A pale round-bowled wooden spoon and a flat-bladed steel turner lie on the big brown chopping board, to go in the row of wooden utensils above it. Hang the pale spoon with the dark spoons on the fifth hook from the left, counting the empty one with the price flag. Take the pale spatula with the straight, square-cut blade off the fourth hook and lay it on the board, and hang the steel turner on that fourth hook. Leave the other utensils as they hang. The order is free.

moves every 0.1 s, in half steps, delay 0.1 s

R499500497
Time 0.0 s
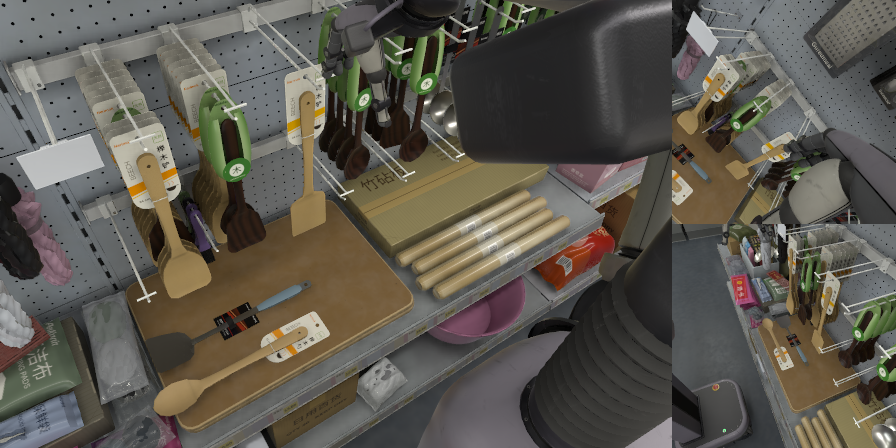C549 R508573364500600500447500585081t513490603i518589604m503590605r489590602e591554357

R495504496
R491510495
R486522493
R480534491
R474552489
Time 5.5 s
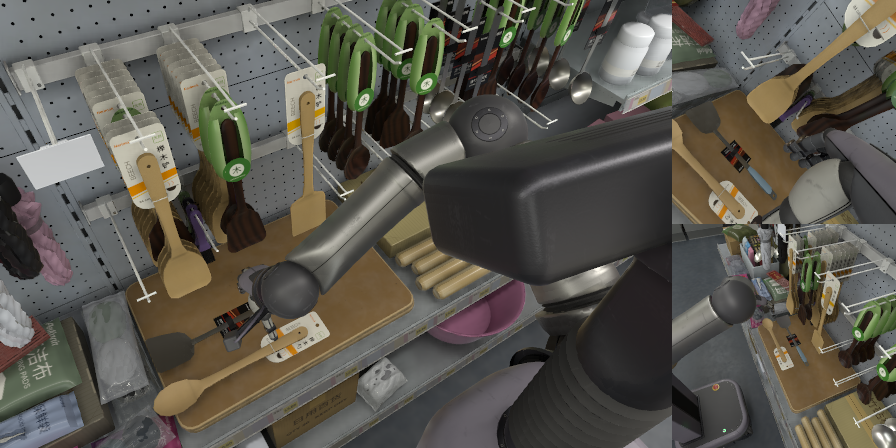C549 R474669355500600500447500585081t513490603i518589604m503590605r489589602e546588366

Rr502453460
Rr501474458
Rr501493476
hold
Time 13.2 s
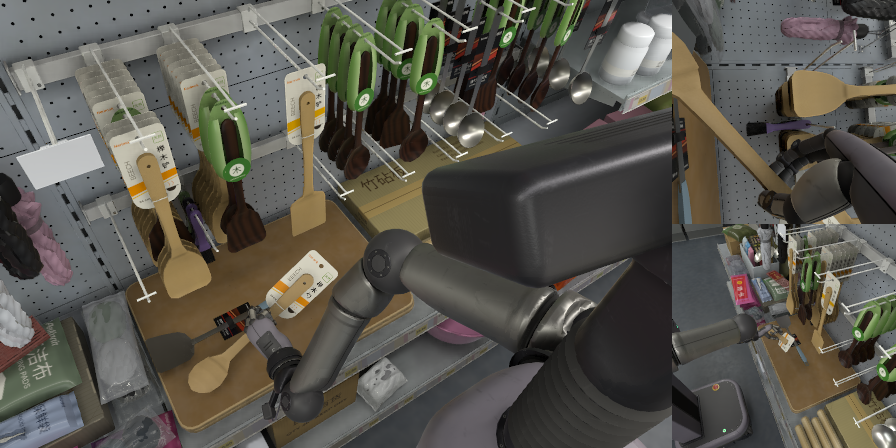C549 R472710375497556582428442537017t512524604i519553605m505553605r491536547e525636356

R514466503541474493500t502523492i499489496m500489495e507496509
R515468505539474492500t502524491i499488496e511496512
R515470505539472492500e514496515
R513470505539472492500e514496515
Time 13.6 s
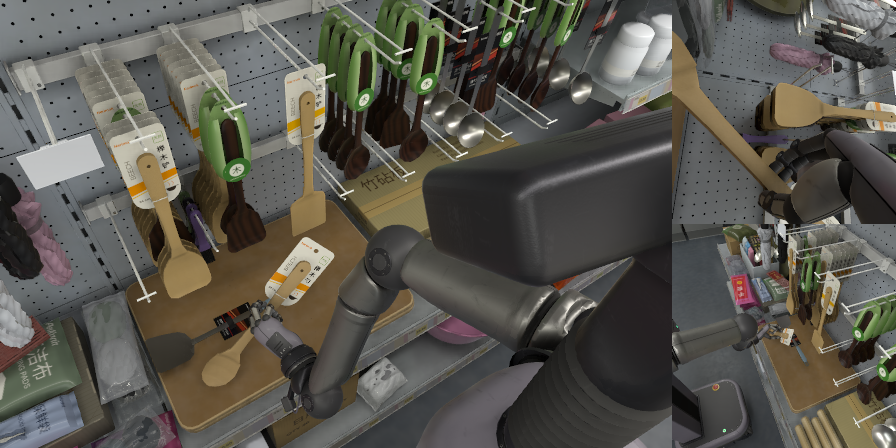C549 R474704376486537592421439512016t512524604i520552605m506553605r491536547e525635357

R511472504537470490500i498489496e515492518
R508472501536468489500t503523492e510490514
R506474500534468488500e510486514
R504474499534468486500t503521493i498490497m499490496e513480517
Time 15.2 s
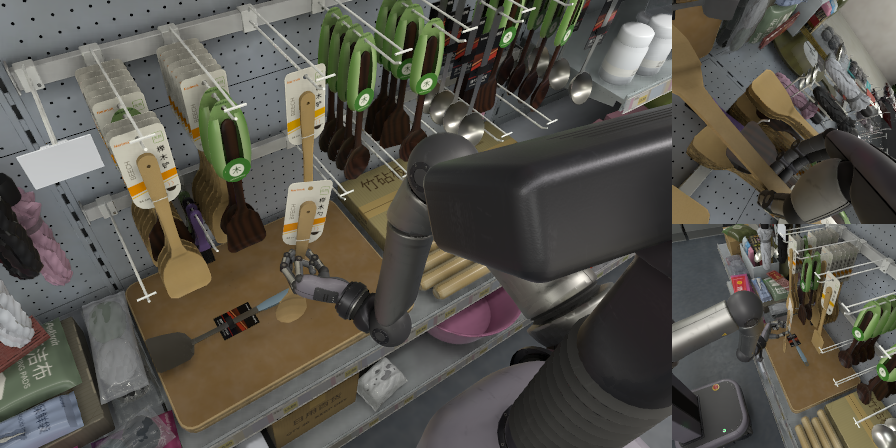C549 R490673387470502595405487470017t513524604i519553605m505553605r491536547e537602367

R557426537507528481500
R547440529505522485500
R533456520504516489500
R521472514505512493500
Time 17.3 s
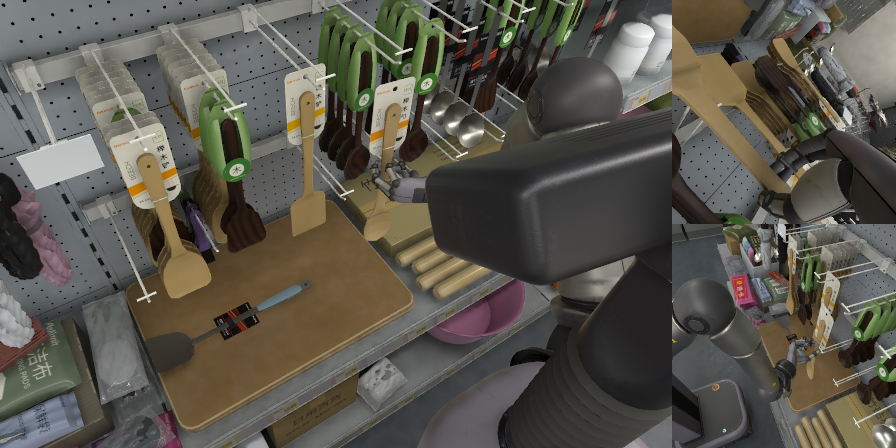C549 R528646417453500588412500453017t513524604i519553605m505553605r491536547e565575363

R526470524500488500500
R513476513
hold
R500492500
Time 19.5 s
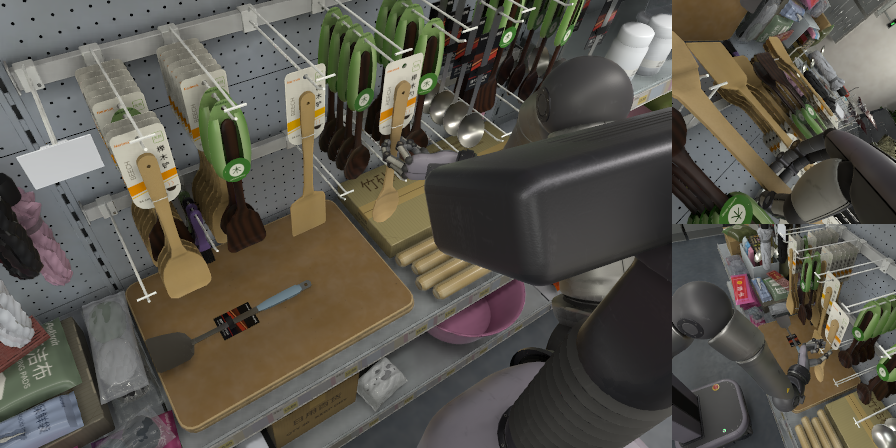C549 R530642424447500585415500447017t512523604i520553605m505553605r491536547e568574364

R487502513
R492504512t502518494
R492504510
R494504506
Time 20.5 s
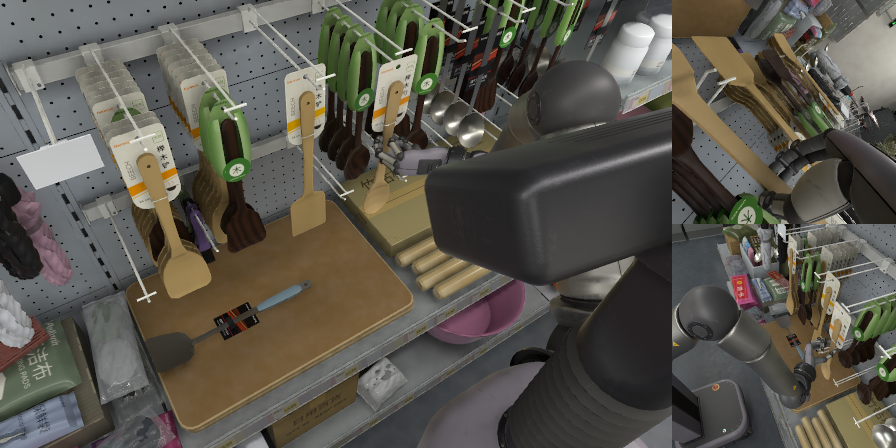C549 R527643428447500585415500447017t512524604i520553605m505553605r491536547e566577365

R511492481
R512492479
R508494484e512492496
hold
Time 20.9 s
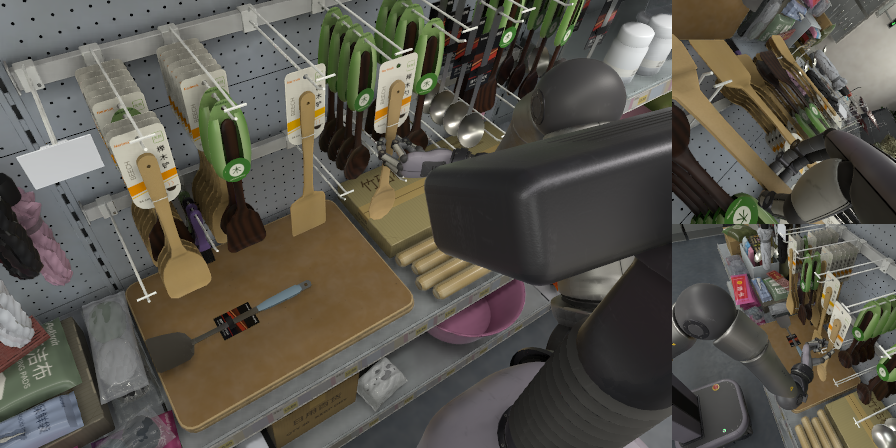C549 R529642425447500585415500447017t512524604i520553605m505553605r491536547e567575364

hold
hold
hold
R503496497
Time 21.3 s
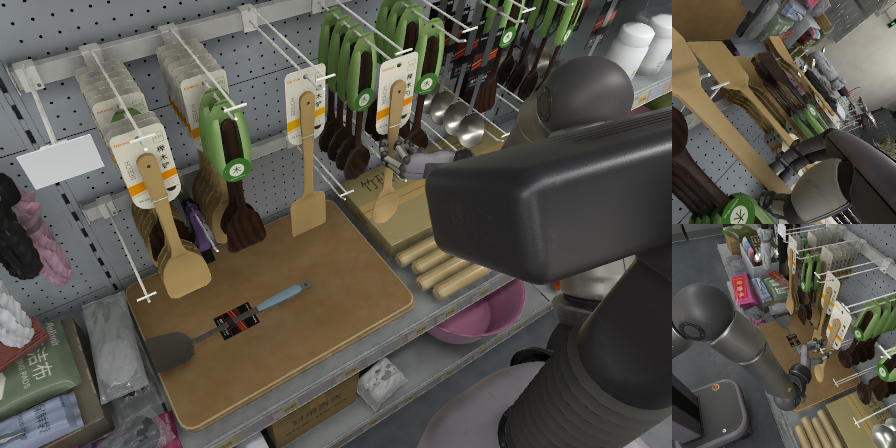C549 R530642425447500585415500447017t512524604i520553605m505553605r491536547e568575364

R506496500
R503496503
R499498508
R495502509
R492504510
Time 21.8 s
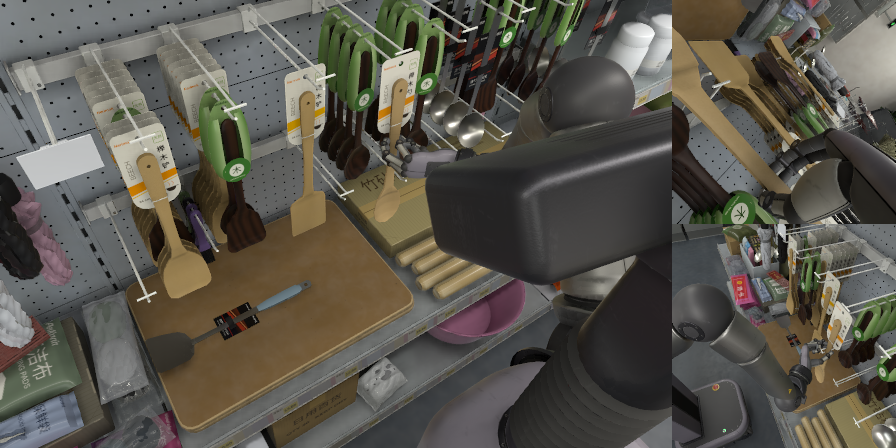C549 R530642425447500585415500447017t512524604i520553605m505553605r491536547e568575364

R492506510
R493504508
hold
hold
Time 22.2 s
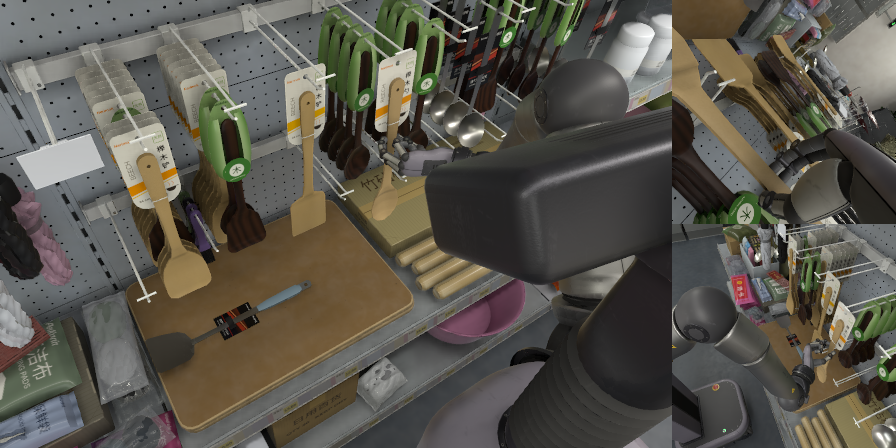C549 R529643427447500585415500447017t512524604i520553605m505553605r491536547e568576365

hold
hold
R498500499t503517495i499492497m500491496
R495502502
R494504506
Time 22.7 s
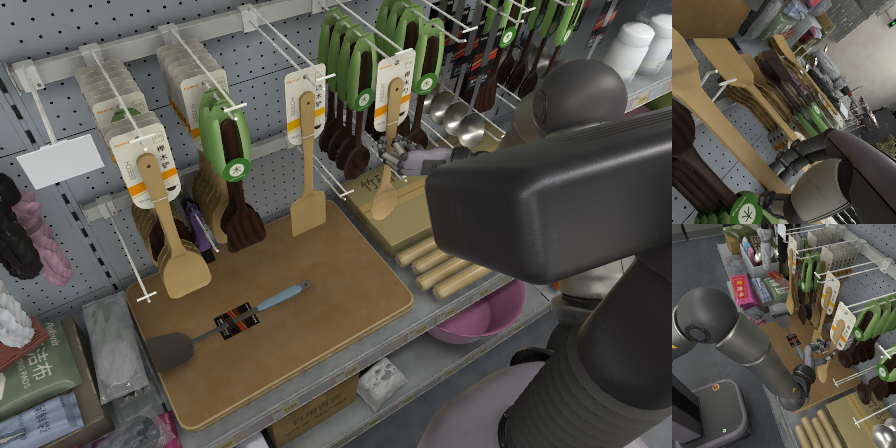C549 R529643428447500585415500447017t512523604i520553605m505553605r491536547e568576365

R490504511t502519494i498491497
R487504519
R483502524t502520493m499491496
R483500526
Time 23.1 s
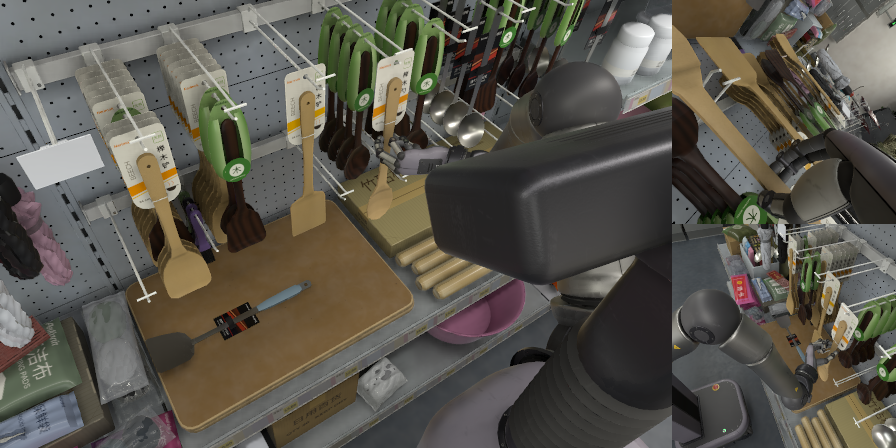C549 R528644429447500585415500447017t513523604i520553605m505553605r491536547e567578366

R484500522t502521493i499490497m499490496
R486500516t502522492
R490500509i499489496m500489495
R494500504
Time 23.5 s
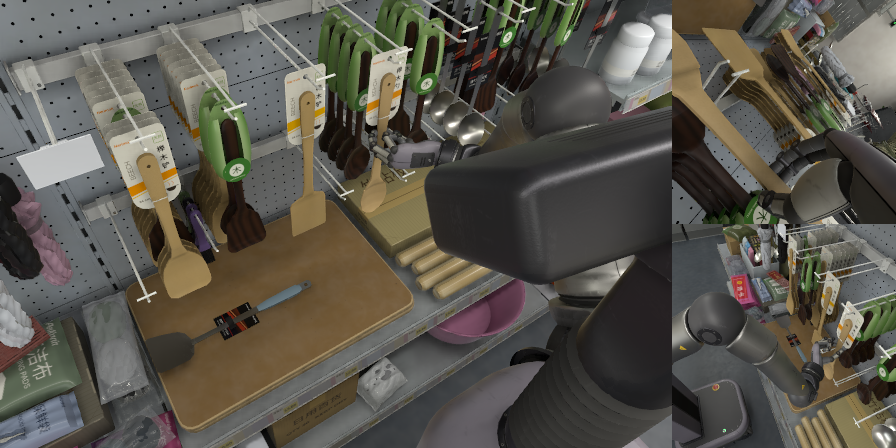C549 R525644434447500585415500447017t513524604i520553605m504553605r491536547e566580368

hold
Rt502521493i498490497m500490496
hold
Rt502520493i498491497
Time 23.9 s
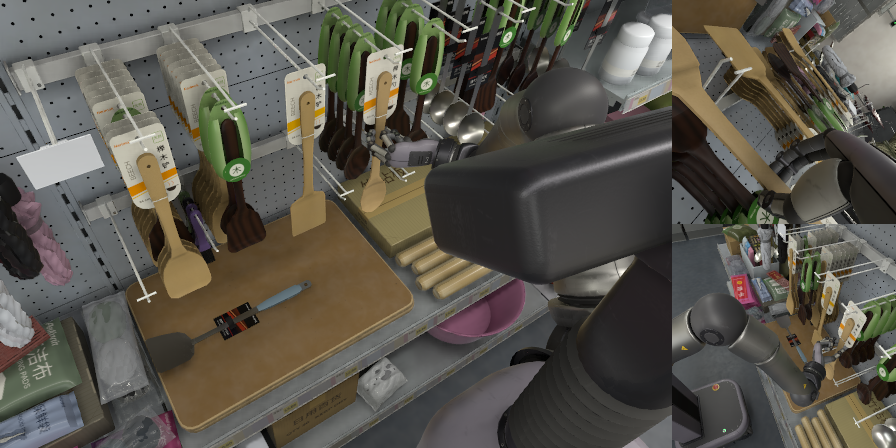C549 R525644434447500585415500447017t513524604i520553605m506553605r491536547e566580368

Rt502519494i499491497m499491496
Rt501510498i500495499m499495498
Rt500501500i501500500m500499500
Rt500499500i500502500m500502500
Rt500498500i499503500m501503500
Rt500497500i499504500m500504500
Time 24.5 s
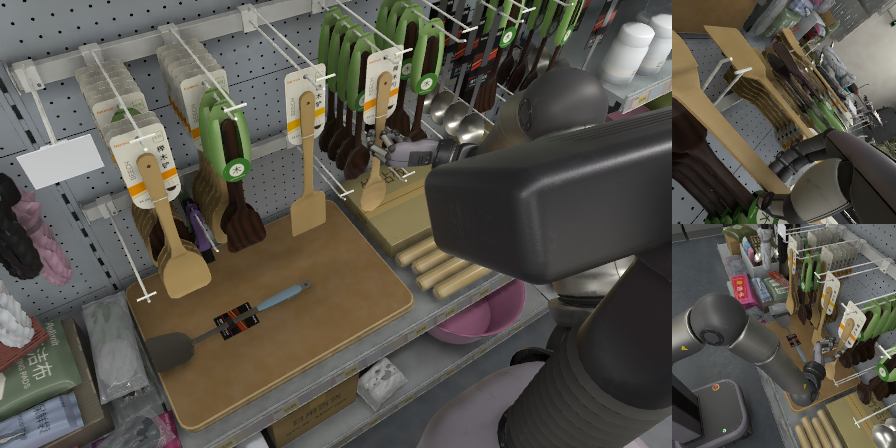C549 R525645434447500585415500447020t513522605i520554605m505554605r491536547e566580368

Rt500494500i500506500m500506500r500499502
Rt500496500i500506500r500498505
Rr500498506
Ri500502500r500499505
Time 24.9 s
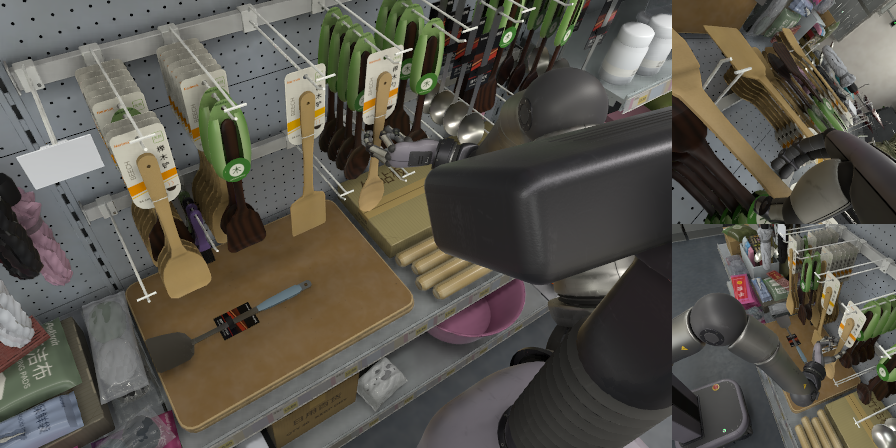C549 R525644434447500585415500447030t512517605i520560605m506560605r491535549e566580368

Rm500501500r500500504
hold
hold
hold
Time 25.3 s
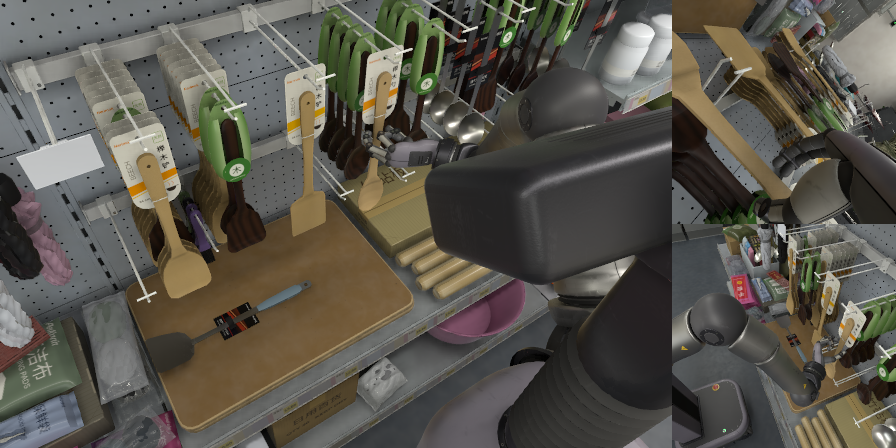C549 R525644434447500585415500447033t512517605i520562605m506562605r491534555e566580368

hold
R503498492i500501500m500501500
R508498484
R512498470
R512500458
R500502445
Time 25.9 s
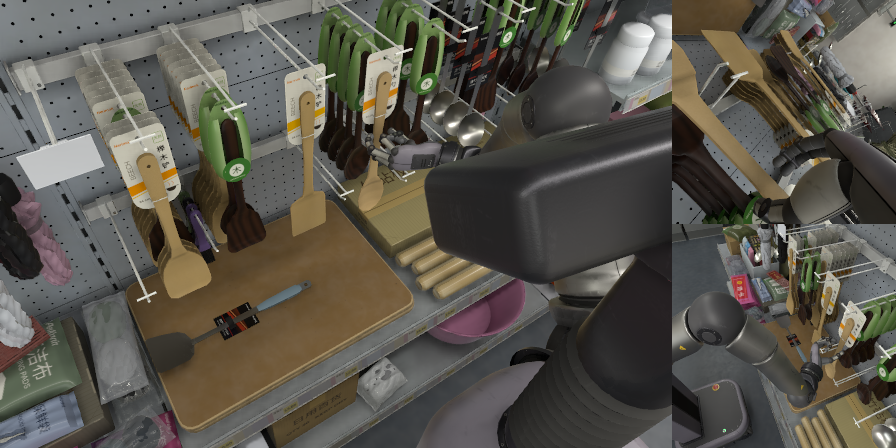C549 R526645432447500585415500447033t512516605i520563605m506563605r491534555e566580368

R481504438
R451508434
R425510436
R406514440
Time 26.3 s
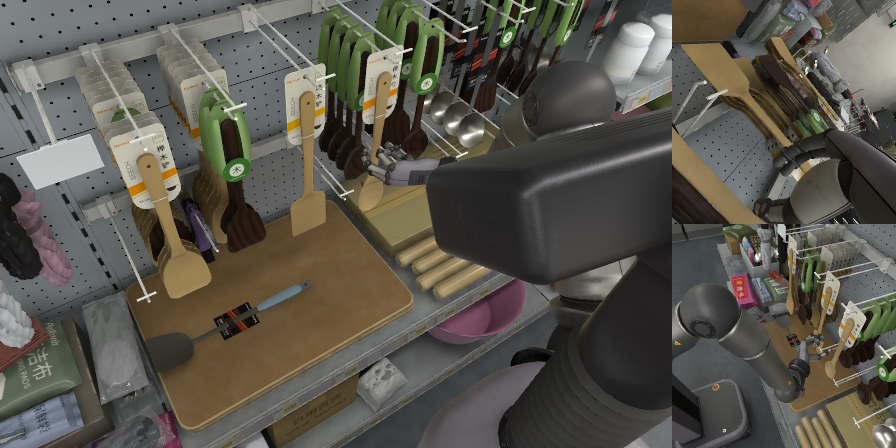C549 R522646422448500585415500448034t512516605i520563605m506563605r491534555e565577365

R396516445
R400516453
R409512462500498500500
R431508472
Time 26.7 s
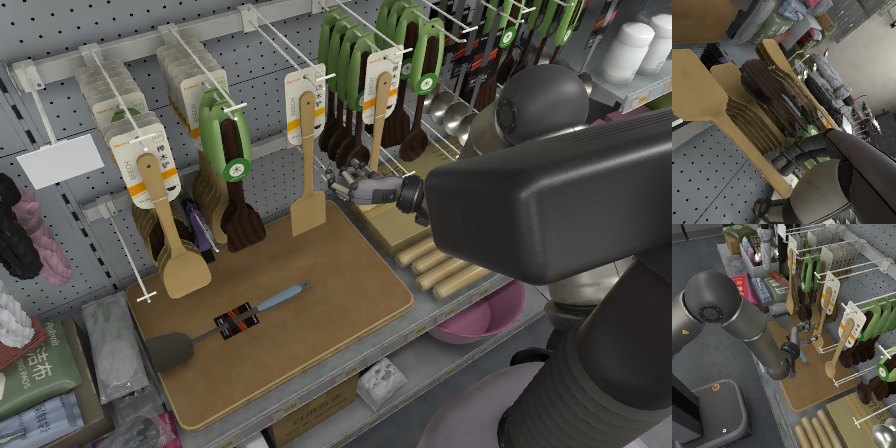C549 R506648414448500585415500448034t512516605i520563605m506563605r491534555e557576363

R452506481
R472502488
hold
hold
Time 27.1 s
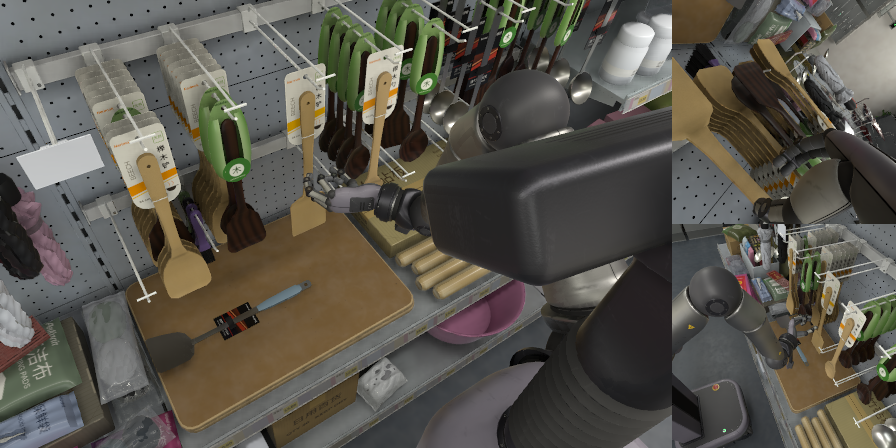C549 R498649411447500585415500447034t512516605i520563605m506563605r491534555e552578362

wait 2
R497498503
R493498508
R487500519
R481500525
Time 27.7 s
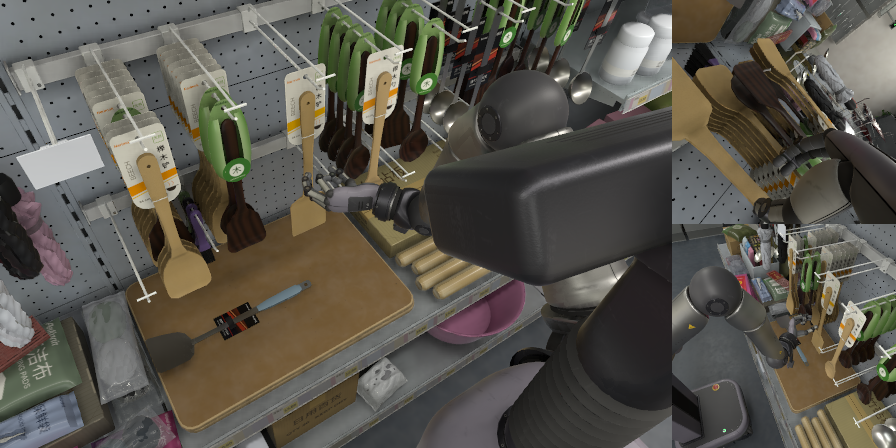C549 R498649412447500585415500447034t512516605i520563605m506563605r491534555e552578362

R479500531
R478500533
R480498527
R485498520
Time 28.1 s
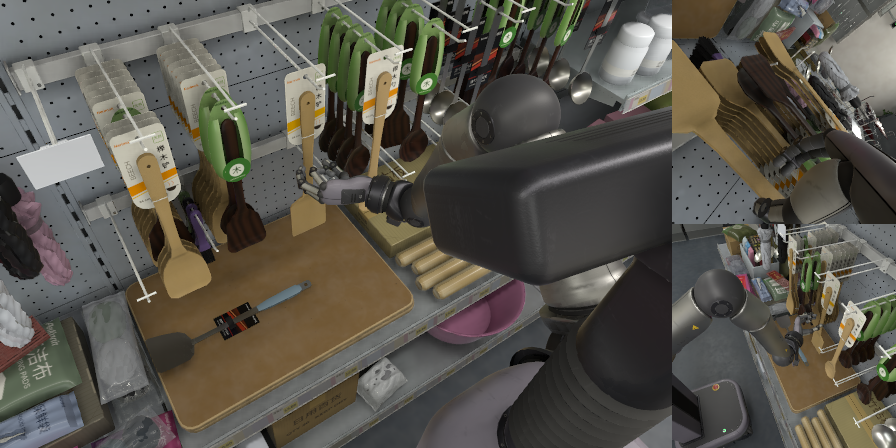C549 R495649417447500585415500447034t512516605i520563605m506563605r491534555e551580363

R489498513
R493498508
hold
hold
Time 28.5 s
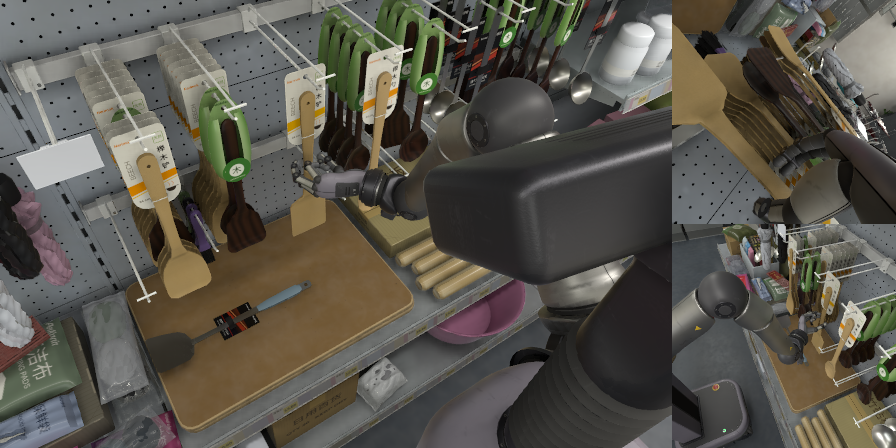C549 R493649420447500585415500447034t512516605i520563605m506563605r491534555e550581364

hold
hold
Rt500506500i500491500m500491500
Ri500488500m500489500
Rt500506500i500494500m500494500
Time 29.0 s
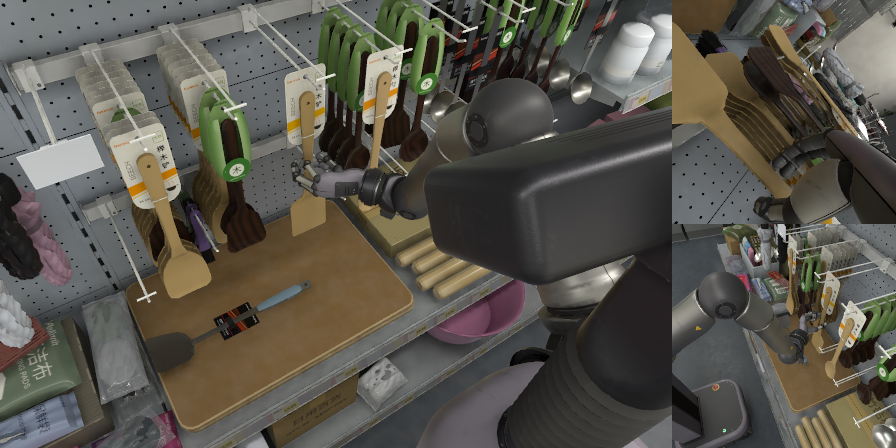C549 R493649420447500585415500447027t512519605i520559606m506559606r491534555e550581364

Rt500505500i500495500m500495500
Rt501508498i500496499m499496498
Rt502523492i498487496m499488495r500500498
Rt504535483i497481492m499482491
Rt504532485i497483493m499484492r500500498
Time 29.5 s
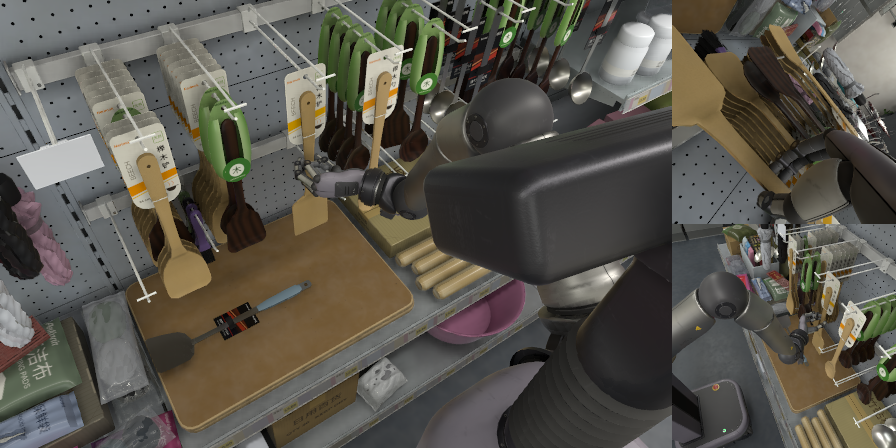C549 R493649420447500585415500447017t513524605i520552606m505553605r491534555e550581364

Rt504531486i497482493m498483492r500500498
Rt503528488i498484494m497485493r500500498
Rt503525490i499485495m500486494r500500498
Rt503522492i500487496m501488495r500500498
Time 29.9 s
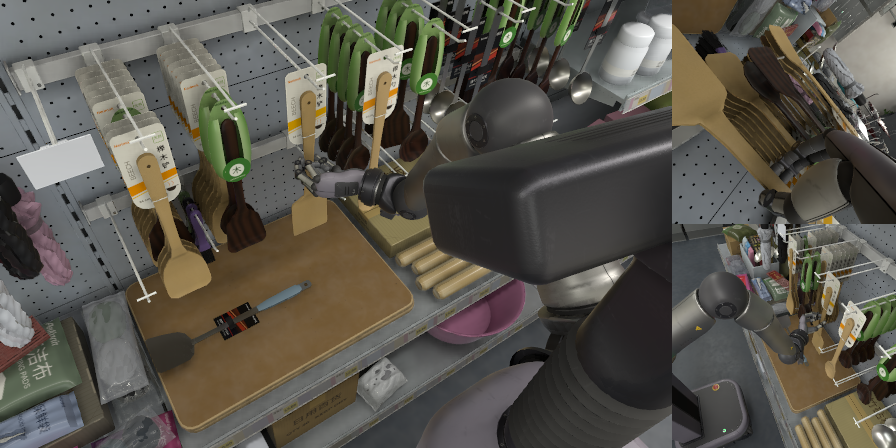C549 R493650420447500585415500447015t512525604i518552606m504553605r491534552e550581364

Rt502519494i499489496m500490496r500500498
Rt501515495i498491497m499491497r500501498
Rt501511497i498494498m499494498r500500499
Rt500504499i500498499m500498499
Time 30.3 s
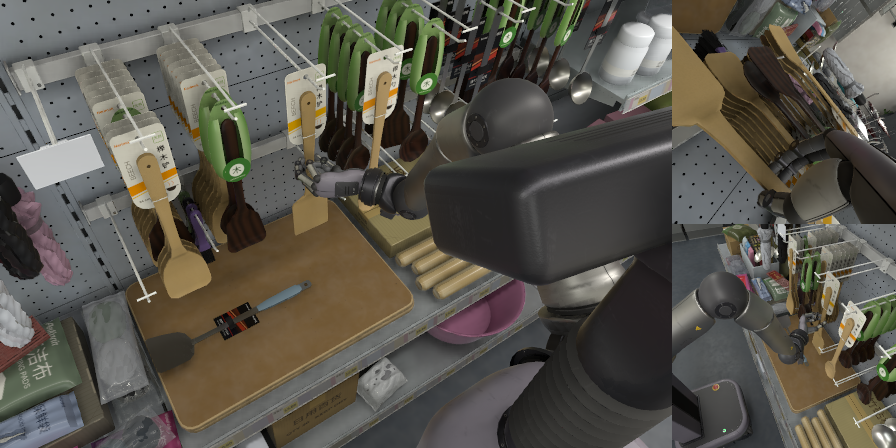C549 R493649420447500585415500447016t513523605i521552606m505552605r491535550e550581364

Rt501500500i501501500m501501500r500499501
Rt500499500i501502500m501502500r500500501
Rt500498500i500504500m500503500
Rt500497500i500504500m500504500
Rt500490500i499512500m500511500r500500503
Rt500492500m500510500r500499504
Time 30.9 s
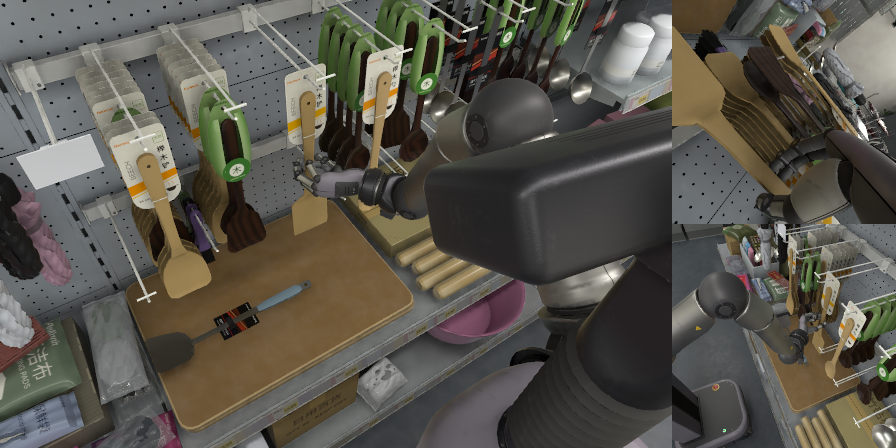C549 R493649420447500585415500447023t513520605i521556606m506556606r491534550e550581364

Rr500499504
hold
hold
Rm499500500r500500501
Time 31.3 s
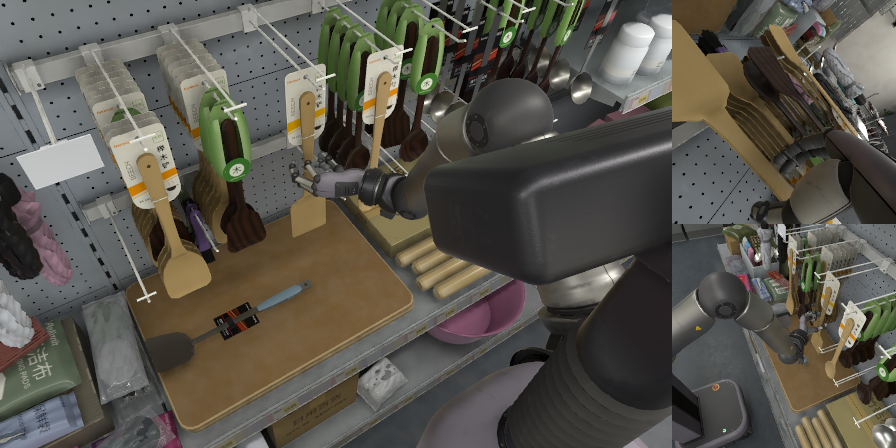C549 R493649420447500585415500447041t513513605i520566606m506566606r491533555e550581364

Ri500499500
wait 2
Rt500504499i500497499m500497499
Rt501514498i499493499m500493498r500501499
Rt500505499i500497499m500497499r500501500
Rt501513498i499492499m500493499r500500499
Rt500495501i500502501m500502501r500500501
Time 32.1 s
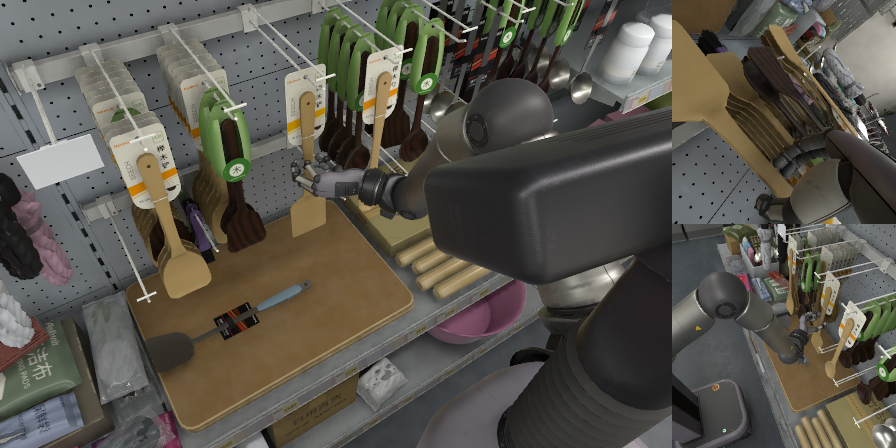C549 R493649420447500585415500447027t513521604i519561605m505561604r491534555e550581364

R499498496m500502501
Rt499492501
hold
hold
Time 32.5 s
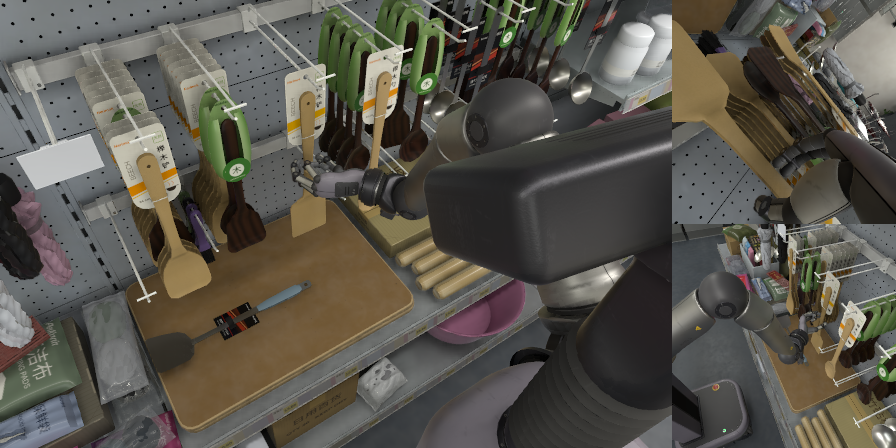C549 R493649420447500585415500447032t513517604i519562606m505562605r491534555e550581364

hold
R501500498t500509500i500493499m500492500
Rt500511500m500489500
Rt500510500m500492500
Rt500504500i500496500m500499500
